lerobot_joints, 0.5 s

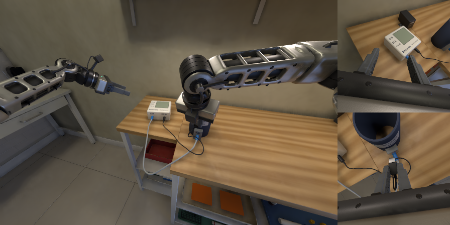R joints 113 40 -102 122 -93 97 123, 405 -178 137, 29 -29 -91, -69 -72 0, 16. L joints 88 29 -79 54 -56 58 -53, 653 87 175, 31 -77 -56, -93 -37 0, 60. Torso joints 309. Base. Head -12 35. Camera 126 -18 399, 80 -16 -58, -20 -98 0
{"right_j1.pos": 113.1, "right_j2.pos": 39.7, "right_j3.pos": -101.8, "right_j4.pos": 122.1, "right_j5.pos": -93.3, "right_j6.pos": 97.2, "right_j7.pos": 123.3, "right_grip.pos": 14, "left_j1.pos": 88.0, "left_j2.pos": 28.7, "left_j3.pos": -78.5, "left_j4.pos": 54.1, "left_j5.pos": -55.7, "left_j6.pos": 58.3, "left_j7.pos": -53.0, "left_grip.pos": 54, "t1.pos": 309.3, "forward.pos": 0.0, "left.pos": 0.0, "turn_left.pos": 0.0, "pan.pos": -11.6, "tilt.pos": 35.4}

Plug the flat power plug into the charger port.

{"right_j1.pos": 108.9, "right_j2.pos": 31.2, "right_j3.pos": -102.1, "right_j4.pos": 98.7, "right_j5.pos": -98.4, "right_j6.pos": 87.6, "right_j7.pos": 95.0, "right_grip.pos": 0, "left_j1.pos": 88.1, "left_j2.pos": 28.7, "left_j3.pos": -78.5, "left_j4.pos": 54.1, "left_j5.pos": -55.6, "left_j6.pos": 58.4, "left_j7.pos": -53.0, "left_grip.pos": 54, "t1.pos": 308.2, "forward.pos": 0.0, "left.pos": 0.0, "turn_left.pos": 0.0, "pan.pos": -11.6, "tilt.pos": 35.4}
